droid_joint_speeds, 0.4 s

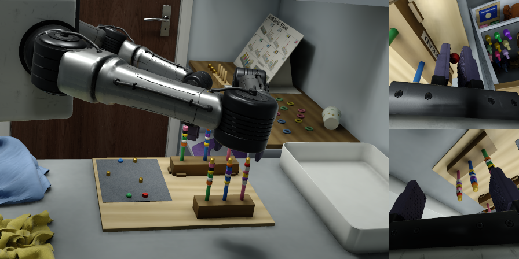R joints 84 45 -93 110 83 -84 20, 491 -199 246, 0 0 -100, -70 71 0, 94. L joints 62 36 -82 86 68 -80 11, 551 199 102, 0 0 -100, 65 76 0, 15. Torso joints 410. Base. Camera -179 -1295 831, 41 82 -39, 91 -40 11

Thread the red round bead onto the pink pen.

[0.00, 0.00, 0.00, 0.00, 0.00, 0.00, 0.00, 0.00, 0.29, -0.25, 0.13, -0.17, 0.16, -0.33, 0.01, 0.90, 0.000, 0.000, 0.000, 0.000]
